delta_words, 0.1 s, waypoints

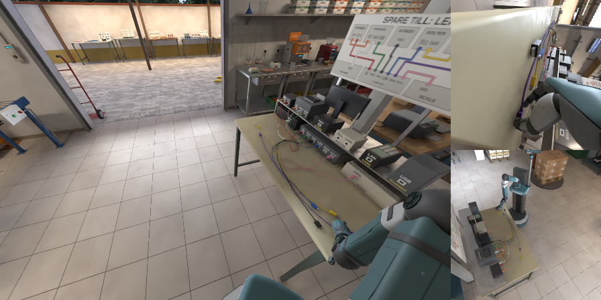R 575 755 265, 83 55 5, -7 0 100, 15, tips 15 26 124, 15 69 125, 6 43 73. Base. Head 32 42. Camera 766, 0 67 74, 100 0 0

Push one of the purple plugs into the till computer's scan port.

R right 4 up 2 cw 6 tipleft 12 close 15t500509499i501491498m500500496 B500500500 E499500
